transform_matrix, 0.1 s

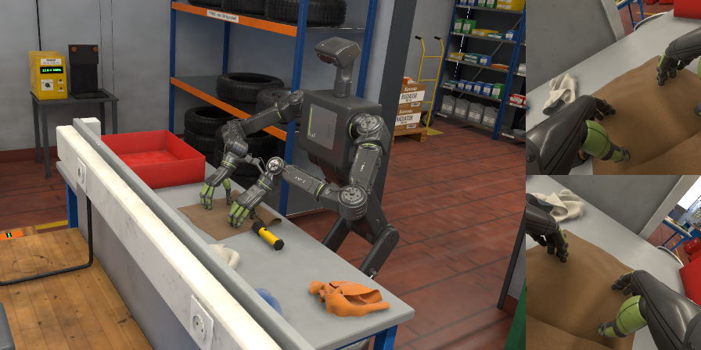R 487 -69 867, -3 17 -98, 100 9 -2, 74, tips 16 7 126, 21 91 126, 4 100 125, -13 94 122, -28 95 107. L 471 77 868, -2 -18 -98, -100 -9 3, 75, tips 15 -6 127, 21 -91 126, 4 -99 125, -13 -94 121, -27 -95 107. Base. Camera 1341 1493 1670, -52 -78 -36, -85 53 8
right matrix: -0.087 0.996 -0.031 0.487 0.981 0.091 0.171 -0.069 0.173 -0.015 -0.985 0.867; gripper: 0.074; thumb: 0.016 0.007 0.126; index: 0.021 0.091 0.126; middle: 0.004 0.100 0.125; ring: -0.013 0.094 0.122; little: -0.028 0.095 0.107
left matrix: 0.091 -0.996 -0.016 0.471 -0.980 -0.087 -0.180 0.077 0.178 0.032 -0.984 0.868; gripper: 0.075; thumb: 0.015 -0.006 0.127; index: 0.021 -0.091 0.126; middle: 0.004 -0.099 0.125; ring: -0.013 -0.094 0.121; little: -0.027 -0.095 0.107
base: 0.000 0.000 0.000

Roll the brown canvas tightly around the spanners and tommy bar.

right matrix: -0.085 0.996 -0.042 0.486 0.981 0.091 0.170 -0.069 0.173 -0.027 -0.985 0.865; gripper: 0.086; thumb: 0.015 -0.005 0.124; index: 0.021 0.099 0.125; middle: 0.004 0.098 0.125; ring: -0.013 0.099 0.122; little: -0.028 0.099 0.105
left matrix: 0.092 -0.995 -0.030 0.469 -0.980 -0.085 -0.181 0.077 0.178 0.046 -0.983 0.865; gripper: 0.071; thumb: 0.015 -0.002 0.126; index: 0.021 -0.094 0.126; middle: 0.004 -0.097 0.126; ring: -0.013 -0.096 0.121; little: -0.027 -0.097 0.106
